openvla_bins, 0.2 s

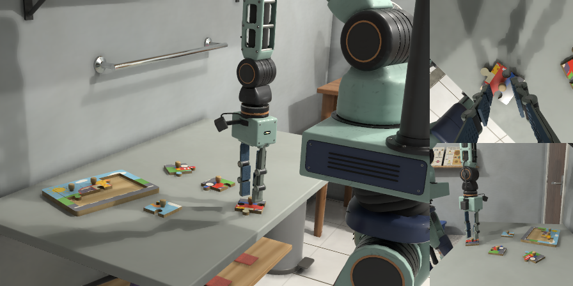R 85 110 1367, -2 96 29, -56 -26 79, 36. Base. Camera 1303, 3 -95 -30

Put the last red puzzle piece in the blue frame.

128 135 130 128 128 128 66 128 128 128
